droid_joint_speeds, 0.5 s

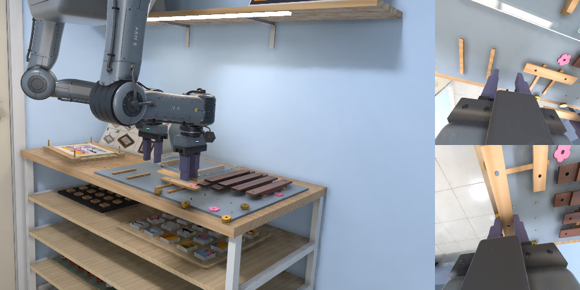R joints -13 2 -14 104 -60 -91 -28, 289 -106 89, 0 0 -100, 98 22 0, 27. L joints -16 7 -22 107 12 -90 29, 311 155 85, 0 1 -100, 32 -95 -1, 38. Torso joints 619. Base. Camera -376 -1057 402, 62 76 -18, 78 -62 6

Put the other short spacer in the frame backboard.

[-0.01, 0.00, 0.02, 0.01, -0.01, 0.00, -0.01, 1.00, 0.14, -0.06, -0.04, -0.13, -0.62, -0.03, -0.84, 0.60, 0.000, 0.000, 0.000, 0.000]
